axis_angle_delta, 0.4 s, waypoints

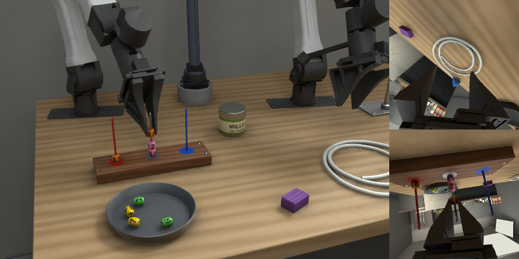R 358 -128 885, 75 29 -59, -36 93 0, 15. L 323 300 910, 54 -1 -84, -56 74 -37, 75. Camera 1150 -116 1277, -89 9 -45, 10 99 -1

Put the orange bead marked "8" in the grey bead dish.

right position: 1.0 -0.3 7.3; rotation: -0.06 0.11 0.99 2.4; gripper: 1.1
